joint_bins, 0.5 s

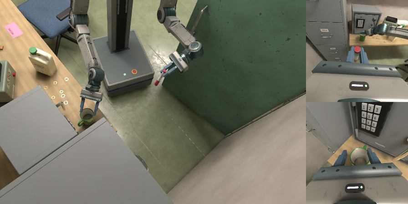R joints 5 13 85 -28 -44 51, 629 -448 814, 70 -48 -53, -56 -83 0, 63. L joints 22 -10 89 55 -88 113, 620 -24 1003, 18 -90 -39, -98 -19 0, 16. Torso joints 846. Camera 1104 -472 2057, -30 28 -91, 38 91 16

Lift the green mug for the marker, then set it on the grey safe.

128 128 124 127 131 130 219 128 128 128 128 128 128 23 128
